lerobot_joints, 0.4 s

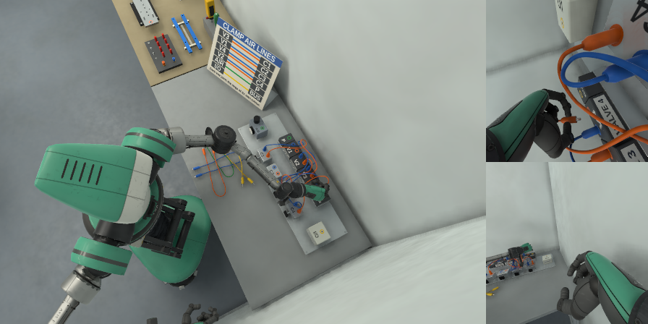R joints 77 109 -58 128 136 -40 13, 415 -258 322, 7 70 -71, 98 9 19, 13, tips 17 27 107, 17 67 108, 6 43 74, -10 41 66, -22 39 60. L joints 70 33 -68 67 -3 -54 6, 752 324 114, 42 82 -40, -89 45 0, 1, tips 16 -34 107, 25 -55 109, 6 -46 62, -10 -44 55, -22 -43 50. Torso joints 232. Base. Camera 511 -168 1425, -9 35 -93, 96 26 0
{"right_j1.pos": 77.4, "right_j2.pos": 109.0, "right_j3.pos": -57.7, "right_j4.pos": 127.5, "right_j5.pos": 135.7, "right_j6.pos": -39.6, "right_j7.pos": 12.8, "right_grip.pos": 14, "right_thumb_x.pos": 16.9, "right_thumb_y.pos": 26.9, "right_thumb_z.pos": 106.9, "right_index_x.pos": 17.4, "right_index_y.pos": 66.6, "right_index_z.pos": 107.7, "right_middle_x.pos": 6.1, "right_middle_y.pos": 43.4, "right_middle_z.pos": 74.0, "right_ring_x.pos": -10.0, "right_ring_y.pos": 40.5, "right_ring_z.pos": 66.3, "right_little_x.pos": -21.7, "right_little_y.pos": 39.3, "right_little_z.pos": 59.6, "left_j1.pos": 70.3, "left_j2.pos": 33.2, "left_j3.pos": -68.0, "left_j4.pos": 66.9, "left_j5.pos": -2.8, "left_j6.pos": -54.5, "left_j7.pos": 5.5, "left_grip.pos": 1, "left_thumb_x.pos": 15.7, "left_thumb_y.pos": -34.3, "left_thumb_z.pos": 106.7, "left_index_x.pos": 24.7, "left_index_y.pos": -54.8, "left_index_z.pos": 108.9, "left_middle_x.pos": 6.2, "left_middle_y.pos": -45.8, "left_middle_z.pos": 61.6, "left_ring_x.pos": -9.9, "left_ring_y.pos": -43.7, "left_ring_z.pos": 55.2, "left_little_x.pos": -22.1, "left_little_y.pos": -42.7, "left_little_z.pos": 49.9, "t1.pos": 232.3, "forward.pos": 0.0, "left.pos": 0.0, "turn_left.pos": 0.0}

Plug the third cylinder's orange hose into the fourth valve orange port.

{"right_j1.pos": 77.4, "right_j2.pos": 109.0, "right_j3.pos": -57.7, "right_j4.pos": 127.5, "right_j5.pos": 135.7, "right_j6.pos": -39.6, "right_j7.pos": 12.8, "right_grip.pos": 14, "right_thumb_x.pos": 17.0, "right_thumb_y.pos": 26.5, "right_thumb_z.pos": 107.0, "right_index_x.pos": 17.4, "right_index_y.pos": 66.8, "right_index_z.pos": 107.5, "right_middle_x.pos": 6.3, "right_middle_y.pos": 43.4, "right_middle_z.pos": 74.0, "right_ring_x.pos": -10.1, "right_ring_y.pos": 40.5, "right_ring_z.pos": 65.9, "right_little_x.pos": -21.5, "right_little_y.pos": 39.1, "right_little_z.pos": 59.5, "left_j1.pos": 70.3, "left_j2.pos": 33.2, "left_j3.pos": -67.9, "left_j4.pos": 66.9, "left_j5.pos": -2.8, "left_j6.pos": -54.5, "left_j7.pos": 5.5, "left_grip.pos": 1, "left_thumb_x.pos": 18.8, "left_thumb_y.pos": -46.3, "left_thumb_z.pos": 99.8, "left_index_x.pos": 20.5, "left_index_y.pos": -44.5, "left_index_z.pos": 101.8, "left_middle_x.pos": 6.2, "left_middle_y.pos": -45.5, "left_middle_z.pos": 61.9, "left_ring_x.pos": -10.2, "left_ring_y.pos": -44.0, "left_ring_z.pos": 55.3, "left_little_x.pos": -21.5, "left_little_y.pos": -41.9, "left_little_z.pos": 50.6, "t1.pos": 232.3, "forward.pos": 0.0, "left.pos": 0.0, "turn_left.pos": 0.0}
